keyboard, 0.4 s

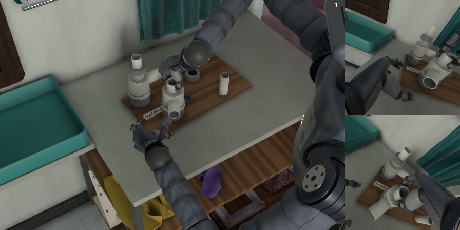R -11 1011 1059, -1 100 -1, -55 0 84, 32, tips 11 23 124, 24 69 125, 7 70 125, -10 43 56, -22 42 51. L -65 1096 944, 36 57 74, 90 0 -44, 86, tips 15 4 124, 24 -97 125, 6 -97 125, -10 -40 66, -22 -39 60. Base. Camera 1165, -1 74 68, 100 1 0

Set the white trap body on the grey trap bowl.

R> e47 x15
